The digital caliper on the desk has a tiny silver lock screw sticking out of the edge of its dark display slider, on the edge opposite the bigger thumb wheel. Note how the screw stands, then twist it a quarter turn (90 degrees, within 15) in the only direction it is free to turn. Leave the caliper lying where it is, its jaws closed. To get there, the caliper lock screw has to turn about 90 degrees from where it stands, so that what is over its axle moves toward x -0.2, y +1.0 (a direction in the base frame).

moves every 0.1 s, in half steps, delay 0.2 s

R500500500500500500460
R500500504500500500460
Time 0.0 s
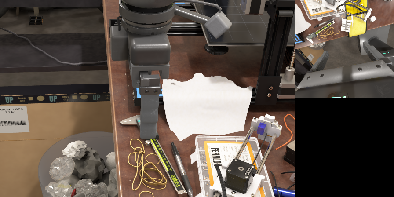C535 R500601389500600500510500400110e450500313

R501500512500500500460
R503500530502498500500
R507502553504496498500
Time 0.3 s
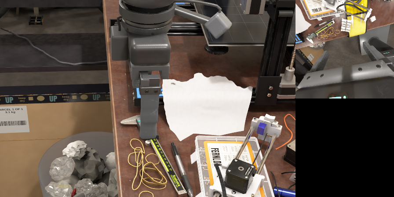C535 R500601389500600500510500400110e450500313

R511506577506494499460
R513510598508494499460
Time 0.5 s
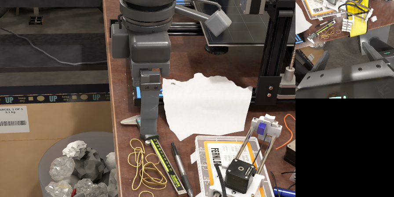C535 R500601392500600501510500401100e451501315

R516516608508492499460
R516524610508492497460
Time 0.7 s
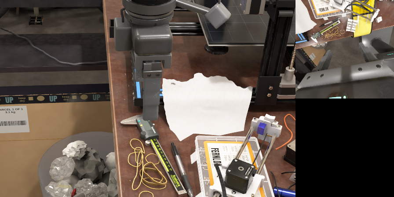C535 R501602397501600502512502401087e453504319

R516534608510492497460
R515544606510492497460
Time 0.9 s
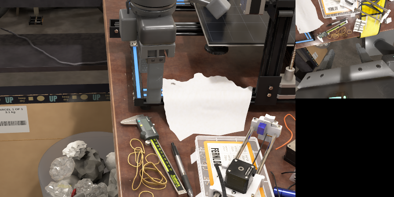C535 R503603410501600505515505401065e456508326

R515554602510492497463
R513564596510492499500
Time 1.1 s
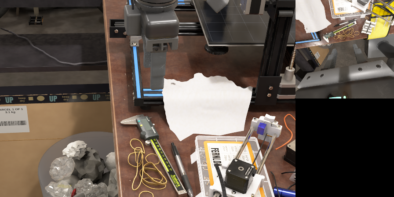C535 R505606421502600508518507402047e459514333

R512574585510492499500
R511584575508492497500
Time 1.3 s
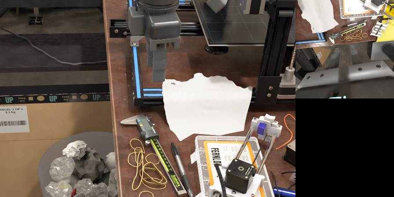C535 R506612431502599511520510403029e462520340

R508590563508494497500
R507590551508494497500
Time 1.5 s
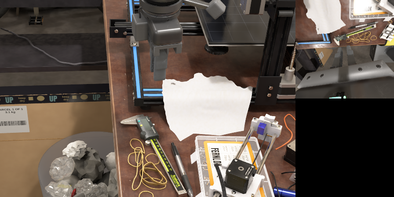C535 R508619440502599514523513404011e465528347

R505584537508494499500
R504576526508494499500
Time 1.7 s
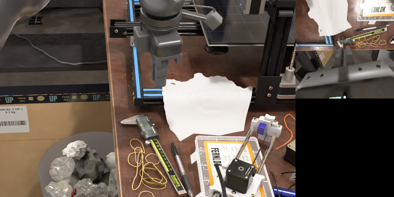C535 R508628447503599516526515404010e467535352

R503564516506496499500
R501552512506496499500
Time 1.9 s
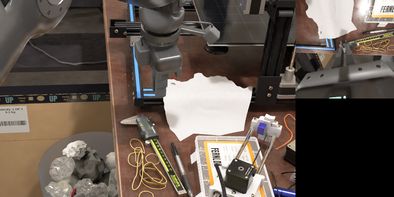C535 R509636451503598519528517405010e468541355

R499536508
R502520502
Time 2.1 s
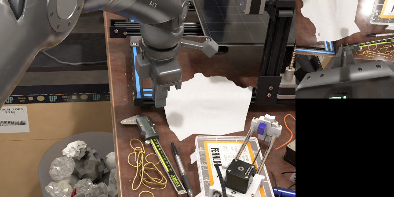C535 R509642452503598521529519406010e470545357

R500508500
hold
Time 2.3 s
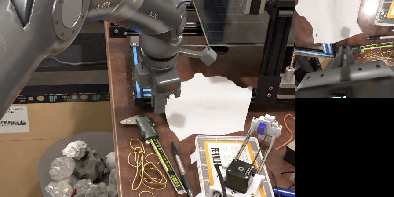C535 R509647453503597522530520407010e470547358

R500500500
hold
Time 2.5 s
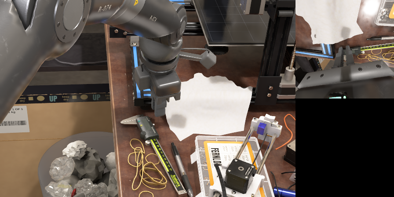C535 R510648454503597523530521407010e471547358

hold
R500504500500498500500
R500510500
R500516500
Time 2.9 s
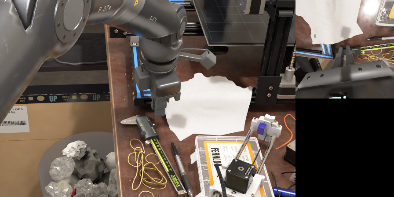C535 R510648454503597523530521407010e471547358

R498520500
R498522500498500500500
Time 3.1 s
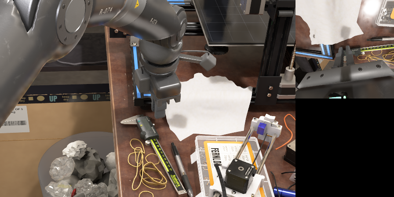C535 R510650454503597523531521407010e471548359

R500524500
R500520500498500498500
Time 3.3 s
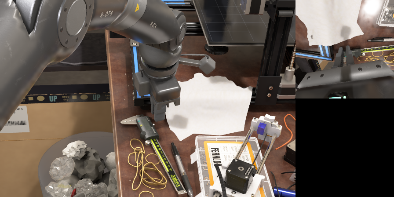C535 R509652454503597523531521407010e471549359

R500518500
R498512500
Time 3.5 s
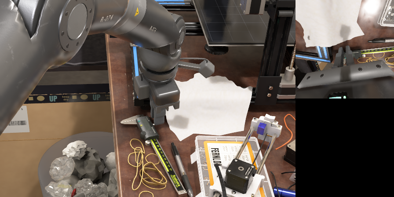C535 R509654454503598522531520407010e471550360

R502510500
R500504500
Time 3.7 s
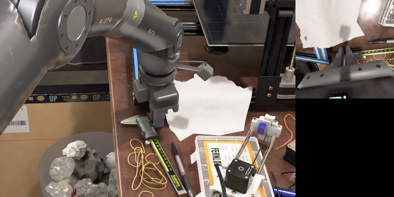C535 R509656454504598521531519407010e471551360

R500502500
R500500500500500500490
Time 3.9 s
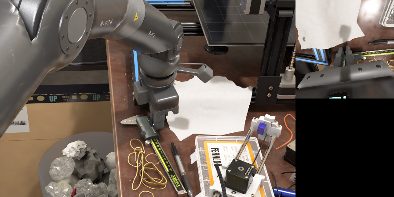C535 R509657454504598522531519407010e471552361

hold
hold
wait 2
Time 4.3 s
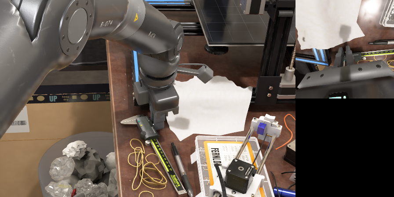C535 R509657454504598521531519407010e471552361

hold
hold
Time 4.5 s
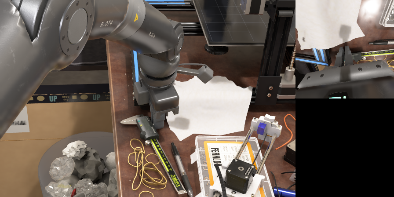C535 R509657454504598521531519407005e471552361

hold
R500500500486500497500
R500500500473500492500
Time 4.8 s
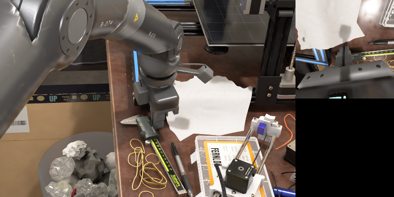C535 R509657454504598521531519407004e471552361

R498500500463498487500
R500500500463500487500
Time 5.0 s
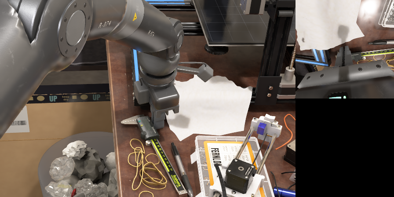C535 R510657454505598519531517407004e470553362

R500500500465500487500
R500500500465500487500
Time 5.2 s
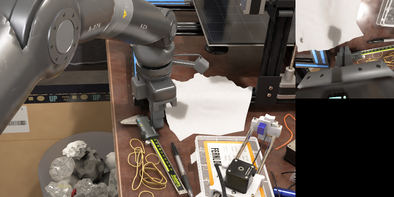C535 R509657454509599507532504405004e467559366

R500500500471500489500
R502500500475500492500
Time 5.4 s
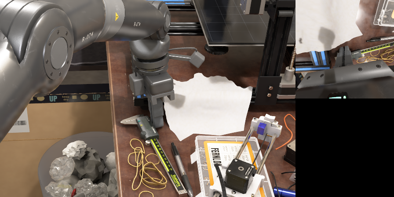C535 R510657454514599491532487406004e464567370

R504498500479500492500
R498500496482500494510e503632508
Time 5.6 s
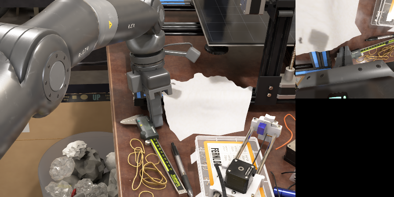C535 R509657454517597483531479407004e462577373

R497500494492500497506e502574500
hold
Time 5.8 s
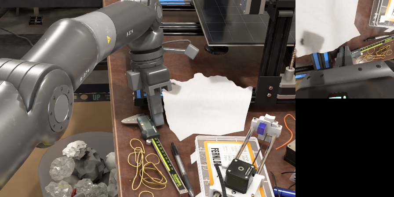C535 R510657454519595476531471409004e462590375

hold
hold
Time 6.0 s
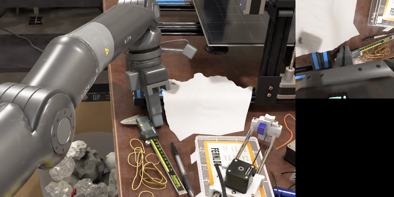C535 R509657453520594473530468410004e463599375

hold
R502502504504500500500e498462500
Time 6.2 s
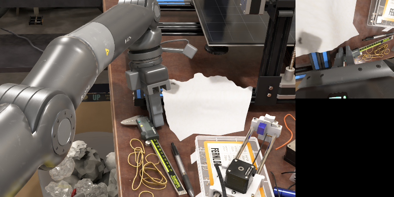C535 R509656453520594473530468410010e463599375

R502502504510500503500e496398498
R500502502518500506500e497370492
R500502498521500508500
